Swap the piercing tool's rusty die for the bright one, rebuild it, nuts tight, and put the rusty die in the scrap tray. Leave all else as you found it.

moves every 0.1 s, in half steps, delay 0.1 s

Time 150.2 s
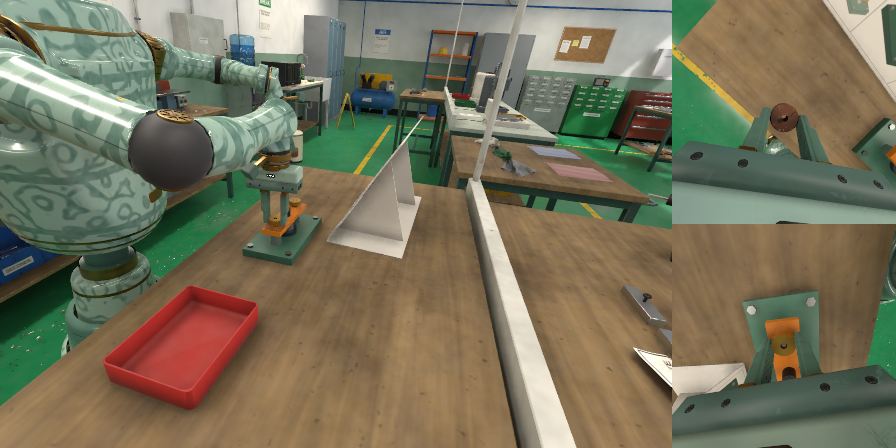C527 R473587421500600500401500516028e455529350 L471573520532594510530500404035e401519564

R498498499500500500500
hold
hold
hold
R498498499500500500500
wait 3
R498498499500490500510
R498500499500448500509
R497500498499404502500
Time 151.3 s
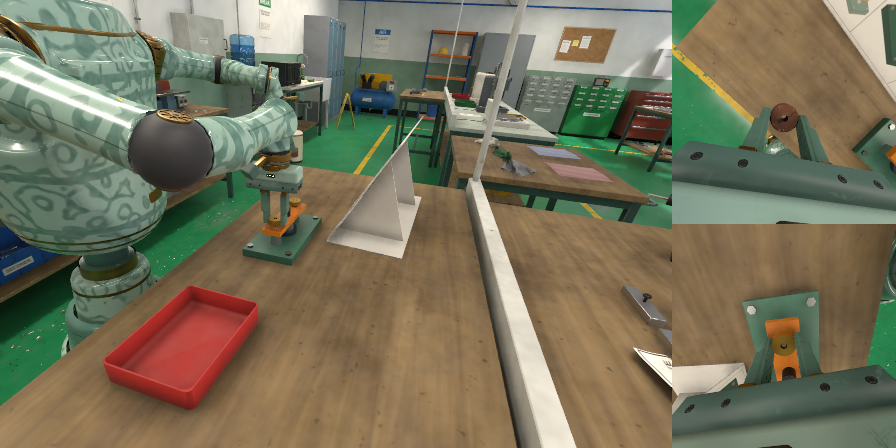C527 R473587421500600500401500513028e455529350 L471573520532594510530500404035e401519564

R498498499501386503500
R500498500502382501500
R500498500502378501500
R498498499500378500500
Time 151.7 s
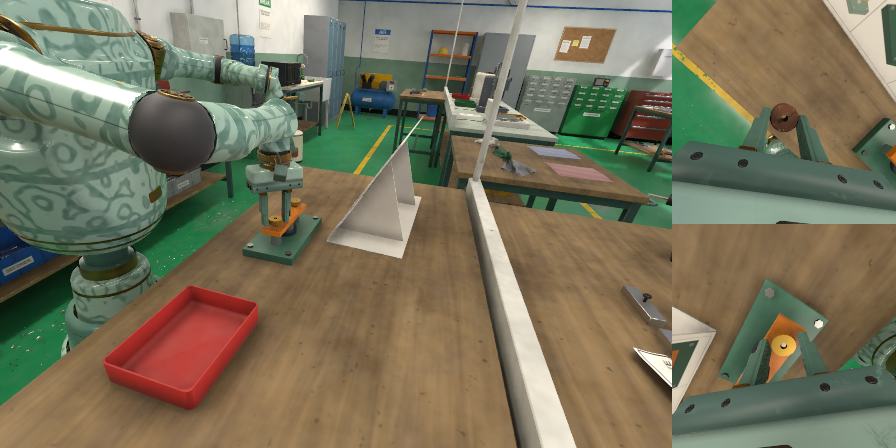C527 R473587420500600500421500439037e456523350 L471573520532594510530500404035e401519564

R498498499500380500500
R498498499502382501500
R500498500502382501500
R500498500502380501500
